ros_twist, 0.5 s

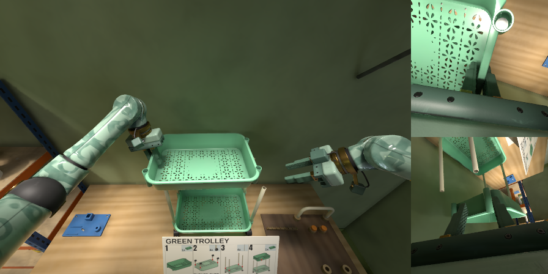R 418 -268 1298, 30 64 -71, -91 41 -1, 46. L 499 183 1263, -12 -22 -97, -5 98 -21, 12. Base. Head 0 38. Camera 100 0 1688, 79 0 -61, 0 -100 0

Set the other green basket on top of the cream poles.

right_twist: {linear: {x: 0.000, y: 0.000, z: 0.000}, angular: {x: 0.00, y: 0.00, z: 0.00}}
right_gripper: {position: 0.046}
left_twist: {linear: {x: 0.018, y: -0.077, z: -0.033}, angular: {x: 0.00, y: 0.01, z: -0.04}}
left_gripper: {position: 0.000}
cmd_vel: {linear: {x: 0.000, y: 0.000}, angular: {z: 0.000}}
head: {pan: 0.00, tilt: 0.00}
